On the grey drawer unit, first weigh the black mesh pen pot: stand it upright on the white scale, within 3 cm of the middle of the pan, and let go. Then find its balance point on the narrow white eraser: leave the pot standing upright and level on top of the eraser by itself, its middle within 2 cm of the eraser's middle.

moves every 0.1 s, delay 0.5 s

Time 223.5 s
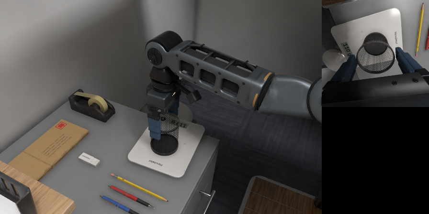C539 R505641397500600500454500411094e579575348

R501498500500500500481
hold
hold
hold
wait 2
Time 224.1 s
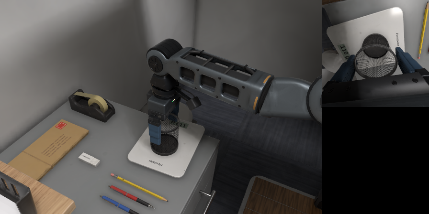C539 R505643397500600500454500411094e580575348

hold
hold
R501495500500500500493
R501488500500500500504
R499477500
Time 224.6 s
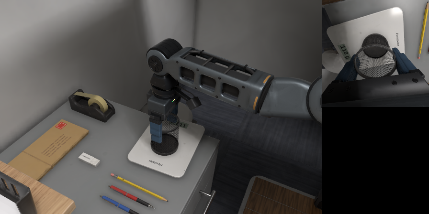C539 R505643397500600500454500411080e580575348

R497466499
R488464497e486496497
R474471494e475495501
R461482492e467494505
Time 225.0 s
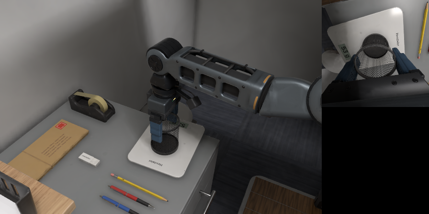C539 R505641397500600500454500411080e580575348

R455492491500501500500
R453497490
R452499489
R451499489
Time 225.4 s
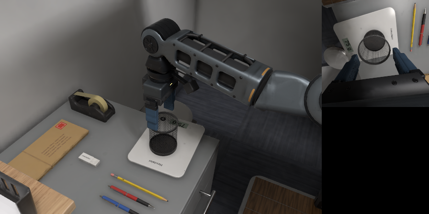C539 R499628396500600500454500411081e574574347

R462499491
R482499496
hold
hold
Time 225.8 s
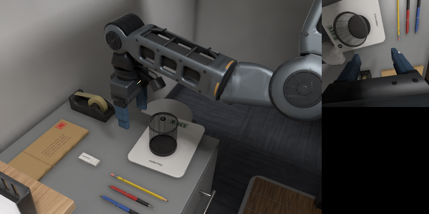C539 R479626392501600500453500412074e557569349

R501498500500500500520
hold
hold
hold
